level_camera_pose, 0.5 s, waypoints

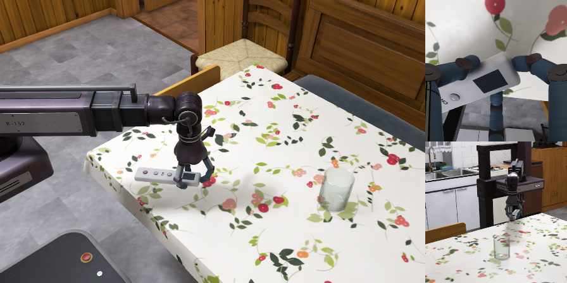R -57 907 853, 1 100 0, 38 0 -93, 46, tips 0 -30 145, 25 15 145, -28 17 146. Camera 1773, 0 67 74, 100 0 0
R486727463501600500538500407046t500500500i500500500m500500500

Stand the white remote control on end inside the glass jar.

R486723463500600500538500407031t500527487i471483484m533475479
